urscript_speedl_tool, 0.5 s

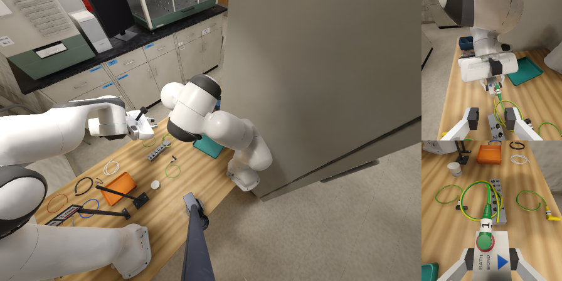R -234 787 547, -52 64 -57, -74 -1 67, 40. L -328 647 492, 72 51 48, 56 0 -83, 34. Camera 897, 0 86 50, 100 0 0

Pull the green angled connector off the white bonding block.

speedl(in_tool([0.133, 0.047, 0.009, -0.35, 0.29, 0.27]), a=5) # right
rq_move(160) # right
speedl(in_tool([0.000, 0.000, 0.000, 0.00, 0.00, 0.00]), a=5) # left
rq_move(146) # left
